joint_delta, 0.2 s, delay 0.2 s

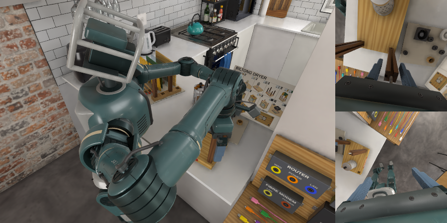R joints 150 46 -118 109 -48 96 -125, 357 -207 439, 0 0 -100, 0 -100 0, 110. L joints 86 26 -86 78 -94 91 13, 540 126 193, 0 0 -100, 63 78 0, 46. Torso joints 488. Base. Camera 207 -603 899, 3 76 -65, 100 -4 0

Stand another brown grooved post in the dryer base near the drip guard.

L549497524494532553499500 B500500500
